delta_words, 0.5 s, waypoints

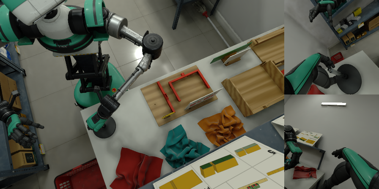R -468 747 82, 78 52 -35, 31 -80 -52, 96, tips 15 -12 123, 21 106 124, 4 106 125, -13 107 122, -28 104 102. L -224 839 142, 1 100 0, 84 -1 55, 26, tips 15 -26 125, 23 -67 126, 6 -67 125, -10 -40 64, -21 -39 59. Base. Camera 1791, 0 94 33, 100 0 0

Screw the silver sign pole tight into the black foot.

R right 0 tipaway 0t500500500i500500500m500500500r500500500 L left 1 up 1 tipnear 1 ccw 55 tipleft 1 close 1t500499500i500500500m500500500r500499502l500500500 B500500500
